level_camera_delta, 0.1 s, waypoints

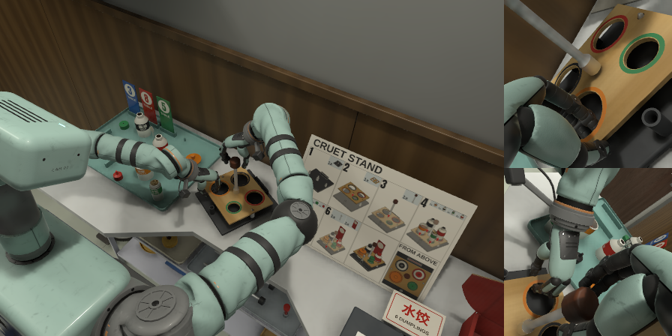R -44 786 743, 0 100 0, -91 0 41, 39, tips 13 14 104, 18 65 106, 3 65 106. L -124 922 744, 0 100 0, -86 0 -51, 9, tips 13 -29 104, 18 -49 105, 4 -50 105. Base. Camera 1765, 0 74 68, 100 0 0

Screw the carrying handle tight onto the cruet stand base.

R500500500500461500501t500500500i500501500m500500500 L499500500499499500491t501484494i500513495m499505498 B500499500
